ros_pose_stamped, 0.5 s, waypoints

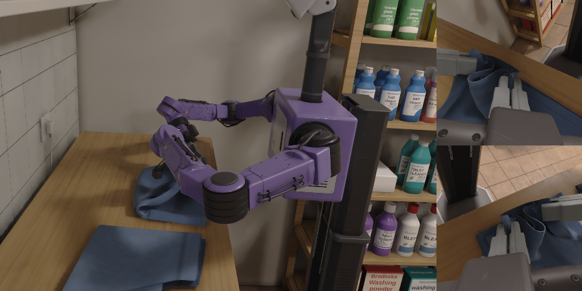R 369 -102 965, -51 56 -65, 34 83 45, 7. L 364 -16 965, -43 -62 -65, -44 78 -45, 6. Base. Camera 362 1209 1492, -4 -94 -34, -100 2 8
right_pose: {position: {x: 0.3688, y: -0.1020, z: 0.9654}, orientation: {x: -0.091, y: -0.904, z: -0.279, w: 0.311}}
right_gripper: {position: 0.0069}
left_pose: {position: {x: 0.3635, y: -0.0155, z: 0.9646}, orientation: {x: 0.148, y: -0.896, z: 0.299, w: 0.291}}
left_gripper: {position: 0.0063}
base: {forward: 0.0000, left: 0.0000, turn_left: 0.000}

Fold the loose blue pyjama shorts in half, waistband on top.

right_pose: {position: {x: 0.3681, y: -0.1058, z: 0.9597}, orientation: {x: -0.076, y: -0.902, z: -0.295, w: 0.304}}
right_gripper: {position: 0.0054}
left_pose: {position: {x: 0.3628, y: -0.0127, z: 0.9601}, orientation: {x: 0.133, y: -0.896, z: 0.312, w: 0.286}}
left_gripper: {position: 0.0060}
